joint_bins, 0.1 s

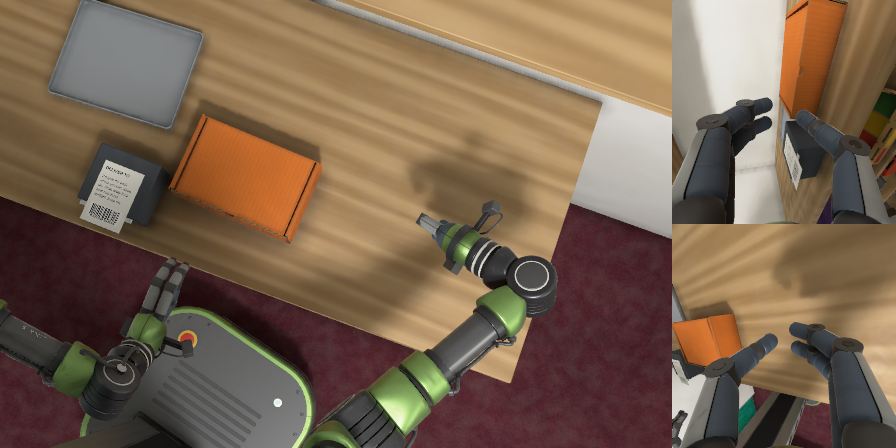R joints 17 22 63 66 -101 67, 599 -205 911, 16 46 -87, 13 -89 -44, 13, tips 0 -16 145, 12 14 146, -12 15 146. L joints -86 -34 111 -36 -84 104, 289 114 911, 95 21 -24, -23 -5 -97, 26, tips 0 22 145, 12 -21 147, -12 -20 146. Torso joints 735. Base. Camera 326 -180 2309, 13 8 -99, 56 -83 0

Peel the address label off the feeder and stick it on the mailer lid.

128 127 130 128 128 129 27 128 128 128 128 128 128 128 128 128 127 127 128 128 128 129 52 128 128 128 128 128 128 128 128 128 128 126 133 128
